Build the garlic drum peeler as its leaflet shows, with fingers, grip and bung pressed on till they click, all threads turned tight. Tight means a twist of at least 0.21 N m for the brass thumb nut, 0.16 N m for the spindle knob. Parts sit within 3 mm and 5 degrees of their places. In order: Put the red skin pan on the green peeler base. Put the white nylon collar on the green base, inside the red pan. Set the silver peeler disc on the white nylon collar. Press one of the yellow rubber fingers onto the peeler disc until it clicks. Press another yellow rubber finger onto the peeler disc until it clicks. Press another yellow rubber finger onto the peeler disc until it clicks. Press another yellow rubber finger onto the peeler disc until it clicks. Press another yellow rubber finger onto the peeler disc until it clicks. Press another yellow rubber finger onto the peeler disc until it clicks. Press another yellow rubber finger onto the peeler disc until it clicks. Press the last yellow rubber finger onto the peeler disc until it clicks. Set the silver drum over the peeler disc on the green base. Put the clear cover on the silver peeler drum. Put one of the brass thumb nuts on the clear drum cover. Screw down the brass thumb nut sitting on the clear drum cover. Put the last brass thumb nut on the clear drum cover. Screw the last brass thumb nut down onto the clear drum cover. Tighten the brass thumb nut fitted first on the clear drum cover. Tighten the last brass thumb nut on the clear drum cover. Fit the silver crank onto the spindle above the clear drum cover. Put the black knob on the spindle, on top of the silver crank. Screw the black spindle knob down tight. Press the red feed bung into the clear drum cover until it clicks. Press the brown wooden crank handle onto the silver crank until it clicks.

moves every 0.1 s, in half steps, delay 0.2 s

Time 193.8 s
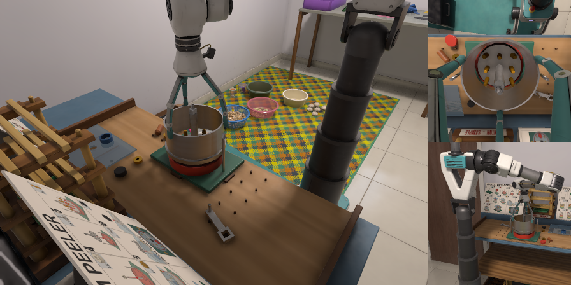C537 R487601407500600500534500406164t500413700i576545700m422545699e484513496

hold
R503504500
R503510500
R504520502
R503526503
R503526503
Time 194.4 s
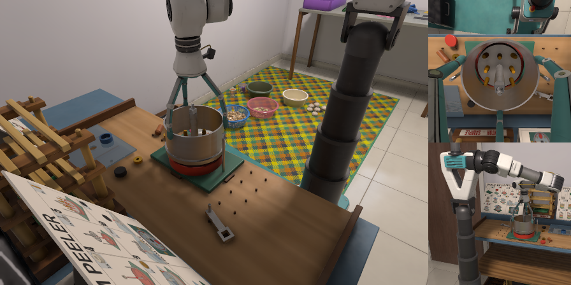C537 R487602407500600500533500406164t500413700i576545700m422546699e484513496

R503522500
R503512500t499536505i448474504m554471504
R503504500500500500500t499536505
R503500500t499536505
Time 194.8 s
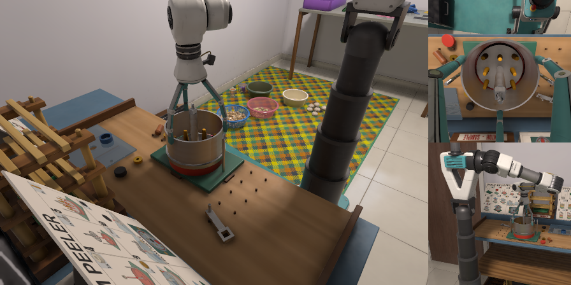C537 R487606407500600500534500406164t500413700i576545700m422546699e485515496

Rt499535505
Rt499535505
Rt499535505
Rt499535505
R503500500t499535505
R503502500t499535505m554470504
R503504500t498535505i448474504
R503506500t499517504i474487505m527485506
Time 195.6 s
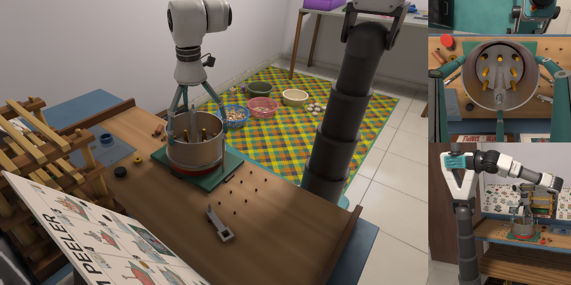C537 R487607407501600500534500406164t500413700i576546700m423546699e485515496

Rt500501500i500500501m500500501
Rt500499500i501500500m499500500
Rt500499500i501500500m499500500
Rt500499500i501501500m499500500
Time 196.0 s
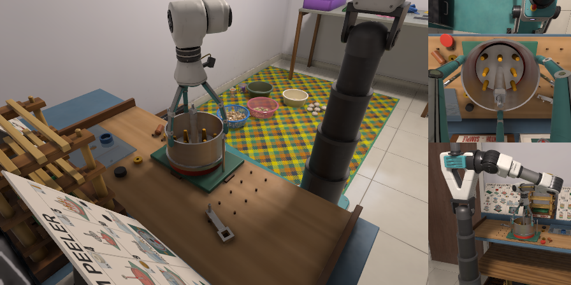C537 R487607407500600500534500406168t500412700i578547700m421548699e485515496

Rt500498501i501501501m499501501
Rt500494500i503502500m497501500
Ri503501500
hold
Rt500499500i501499500
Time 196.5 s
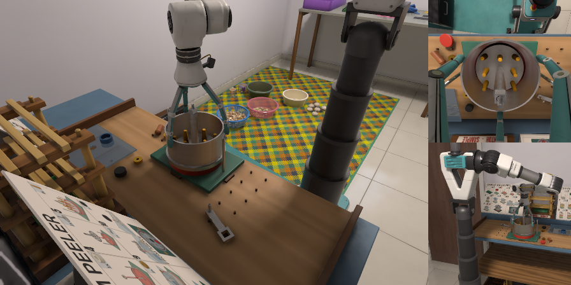C537 R487607407501600500534500406175t500407700i581548700m418549700e485515496

Ri501499500
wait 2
R503492500
R501482501
R499462501500498500500
R491448505500496500500t500503500i497499500m503498501
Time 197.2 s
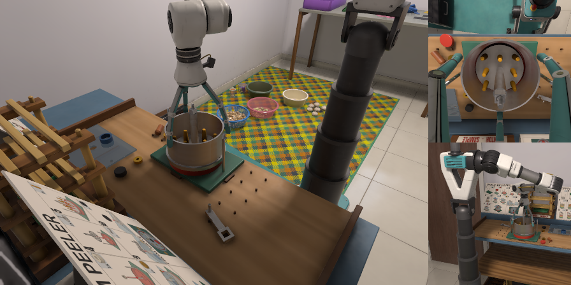C537 R487607407501600500534500406175t500404700i584548700m417549699e485515496

R470444514500488500500t500508500i493496500m508495501
R443450527500476500500t500511500i490495500m510493500
R410464543500462500500t500511499i491495499m509494499
R384478556500452500500t500510499i491495499m509495499
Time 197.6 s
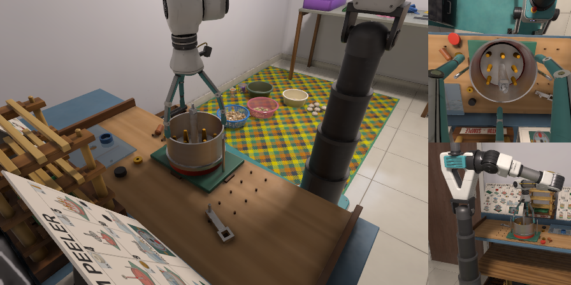C537 R484599408501600500537500407165t500411700i577545700m424545700e484512497

R366490564500446500500t500511500i491494500m510494500
R361498563500444500500t500513500i489493500m511494500
R361512558500444500500t500512500i489494500m511494500
R363528551500444503500t500512500i489494500m510494500
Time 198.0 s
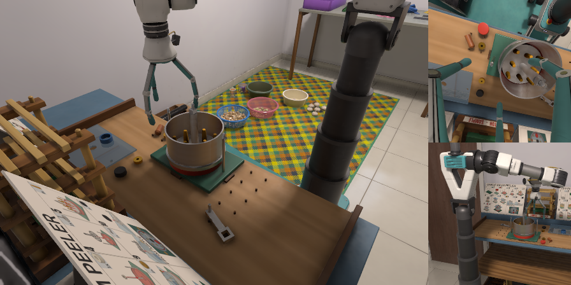C537 R465595417501600500560500420135t500426700i565537699m437536699e484504503

R365550541500446503500t500512500i489494500m511494500
R365566532500448503500t500512500i489494500m511494500e489520458
R367576525500448503500t500512500i489494500m511494500e486534437
R368578524500450503500t500512500i489494500m510494500
